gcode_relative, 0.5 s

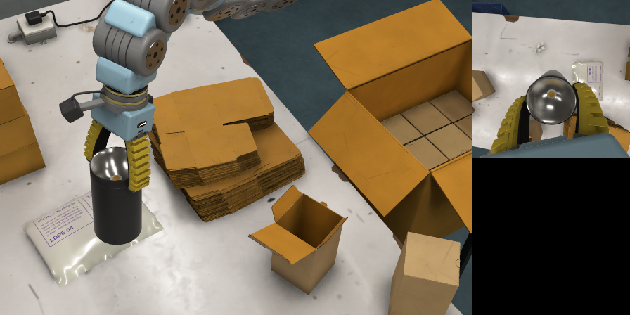R 769 105 373, 29 5 -96, 19 -98 1, 75. Base. Camera 1043 736 1139, -43 -52 -74, -77 63 0

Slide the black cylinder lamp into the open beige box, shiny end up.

G91 G1 X-89.8 Y48.7 Z-0.1 A0.0 B0.0 C0.3 S56.1
M100 (base) -0.1 0.2 0.0
